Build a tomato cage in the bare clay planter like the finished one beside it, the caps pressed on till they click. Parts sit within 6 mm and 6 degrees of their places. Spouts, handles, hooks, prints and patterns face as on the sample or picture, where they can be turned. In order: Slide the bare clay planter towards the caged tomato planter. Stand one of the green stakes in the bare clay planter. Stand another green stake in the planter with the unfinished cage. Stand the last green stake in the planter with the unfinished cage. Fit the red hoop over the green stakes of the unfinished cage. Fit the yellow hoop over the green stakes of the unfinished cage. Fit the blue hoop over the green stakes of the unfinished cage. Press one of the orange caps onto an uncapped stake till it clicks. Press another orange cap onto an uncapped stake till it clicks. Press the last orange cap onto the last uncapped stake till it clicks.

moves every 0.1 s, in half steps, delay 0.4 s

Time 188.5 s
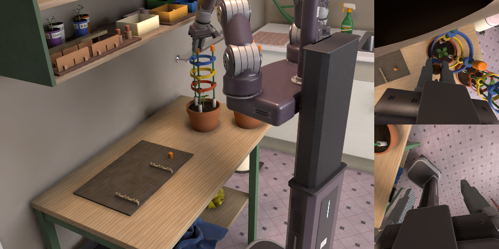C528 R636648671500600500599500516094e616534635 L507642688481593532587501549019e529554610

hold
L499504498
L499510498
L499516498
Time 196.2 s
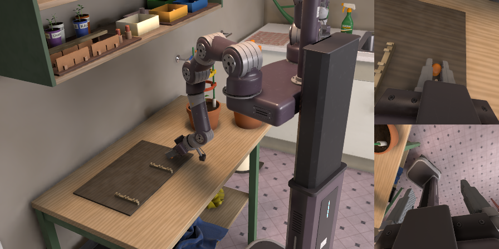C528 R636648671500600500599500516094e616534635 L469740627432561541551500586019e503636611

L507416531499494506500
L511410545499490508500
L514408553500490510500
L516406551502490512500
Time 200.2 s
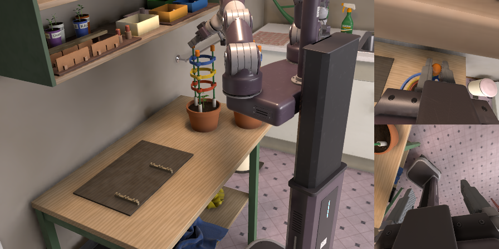C528 R636648671500600500599500516094e616534634 L501641712433563540552501586019e540573626

hold
hold
L501498494
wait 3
L499502496
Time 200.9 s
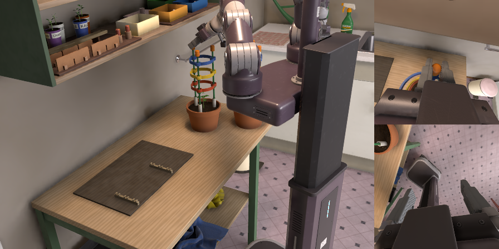C528 R636648671500600500599500516094e616534634 L501642711433563540552501586019e540574627

L497510497
L497514497
L497518497
L497524497
L495528497
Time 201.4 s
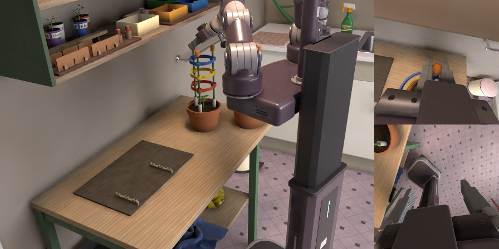C528 R636648671500600500599500516094e616534634 L501643711433563540552501586019e540574627

L495530497
hold
hold
L496512495
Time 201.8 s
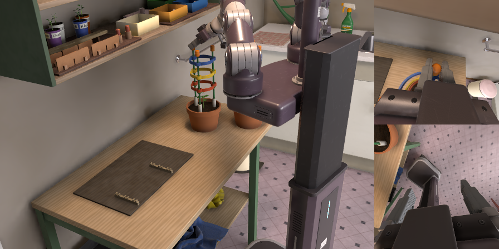C528 R636648671500600500599500516094e616534634 L501643711432561541552500586019e540575627

L499500493496500498519
L499498496
L499498496
hold
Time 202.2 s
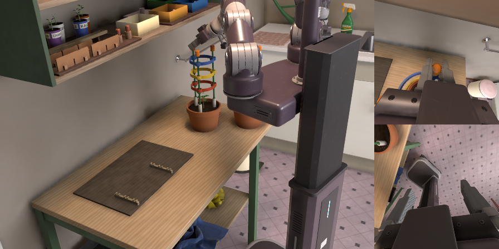C528 R636648671500600500599500516094e616534635 L501643711432561541552500585019e540575627

hold
hold
L500494497
L503480495
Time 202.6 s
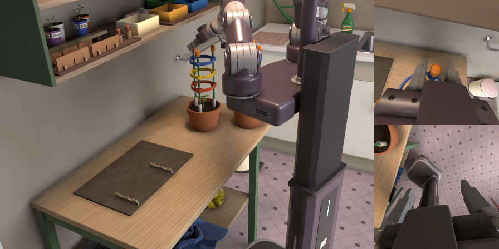C528 R636648672500600500599500516094e616534634 L501643711433562540552501585038e540574627

L510462490502500499505
L514448476
L518448459500498500511
L520458440
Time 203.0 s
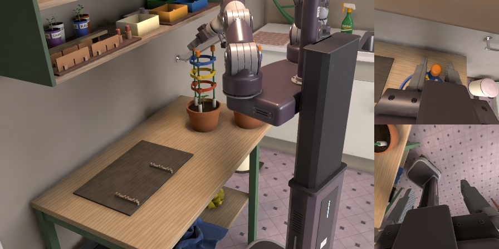C528 R636648671500600500599500516094e616534634 L501642711433562540552502585038e540574627

L519470425500500500511
L517478419
L515484421499498498505
L514488435497498500500
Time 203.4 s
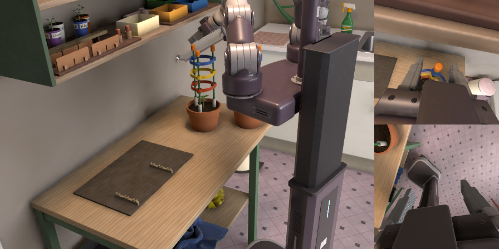C528 R636648671500600500599500516094e616534634 L504633705433562540552501586054e541565622

L509492451
L504494473
hold
hold
